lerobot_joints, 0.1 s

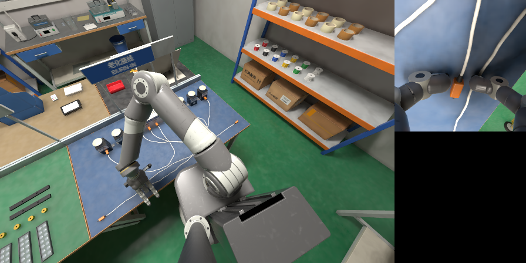R joints -18 63 44 120 -89 32 -91, 256 404 805, -12 15 -98, -91 -41 5, 23, tips 0 -25 157, 30 125 157, 0 22 159, -30 122 159. Torso joints 846. Base. Camera 1 130 1698, 46 -20 -86, -39 -92 0
{"j1.pos": -17.5, "j2.pos": 63.1, "j3.pos": 44.0, "j4.pos": 120.3, "j5.pos": -89.3, "j6.pos": 32.1, "j7.pos": -91.3, "grip.pos": 15, "thumb_x.pos": 0.0, "thumb_y.pos": -24.6, "thumb_z.pos": 157.3, "index_x.pos": 30.3, "index_y.pos": 124.5, "index_z.pos": 157.2, "middle_x.pos": 0.0, "middle_y.pos": 21.8, "middle_z.pos": 159.4, "ring_x.pos": -30.3, "ring_y.pos": 122.3, "ring_z.pos": 159.2, "t1.pos": 845.5, "forward.pos": 0.0, "left.pos": 0.0, "turn_left.pos": 0.0}

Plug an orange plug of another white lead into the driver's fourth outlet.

{"j1.pos": -17.6, "j2.pos": 63.0, "j3.pos": 44.0, "j4.pos": 120.3, "j5.pos": -89.4, "j6.pos": 32.0, "j7.pos": -91.2, "grip.pos": 12, "thumb_x.pos": 0.0, "thumb_y.pos": -21.6, "thumb_z.pos": 158.3, "index_x.pos": 30.3, "index_y.pos": 124.2, "index_z.pos": 156.9, "middle_x.pos": 0.0, "middle_y.pos": 18.7, "middle_z.pos": 160.4, "ring_x.pos": -30.3, "ring_y.pos": 124.6, "ring_z.pos": 156.8, "t1.pos": 845.5, "forward.pos": 0.1, "left.pos": 0.0, "turn_left.pos": 0.0}
